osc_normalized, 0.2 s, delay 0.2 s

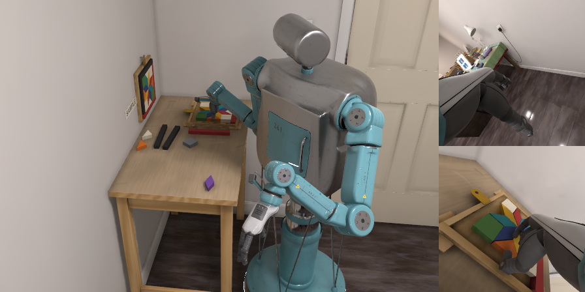R -18 -627 24, 2 -4 -100, -69 -72 2, 22, tips 17 21 107, 17 72 108, 6 44 67. L 507 242 148, 0 0 -100, -95 -31 0, 96, tips 15 12 123, 21 -106 124, 4 -106 125. Base. Camera 1147 914 1052, -52 -67 -53, -79 62 0

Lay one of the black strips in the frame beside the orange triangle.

[0.024, -0.005, 0.079, 0.020, 0.005, 0.013, 0.64, 0.000, 0.022, -0.007, 0.000, -0.022, -0.005, 0.000, -0.004, 0.011, 0.000, 0.000, 0.000, 0.000, 0.000, 0.000, -1.00, 0.000, 0.000, 0.000, 0.000, 0.000, 0.000, 0.000, 0.000, 0.000, 0.000, 0.000, 0.000]
